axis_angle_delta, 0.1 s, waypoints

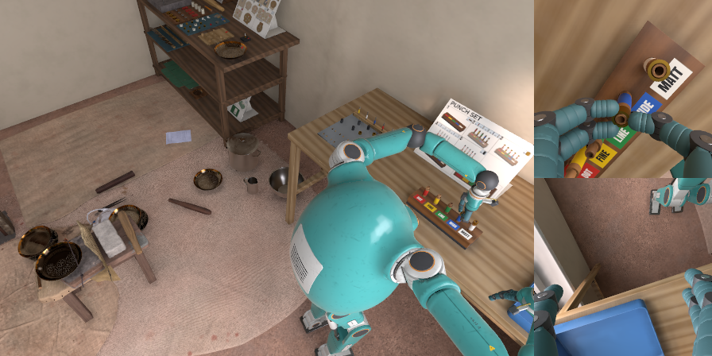R 277 -403 239, 0 0 -100, 0 100 0, 126, tips 0 -75 146, 12 74 147, -12 74 147. L 499 21 101, 9 7 -99, -64 -76 -11, 8, tips 0 13 129, 12 -12 131, -12 -11 130. Base. Camera -531 -545 1306, 22 63 -75, 95 -32 0

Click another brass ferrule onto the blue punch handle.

right position: 0.0 0.0 0.0
left position: 0.0 0.0 -0.2; rotation: 0.06 0.95 -0.31 0.1; gripper: 1.3; thumb: 0.0 0.3 0.0; index: 0.0 -0.3 0.0; middle: 0.0 -0.3 0.0
base: 0.0 0.0 0.0
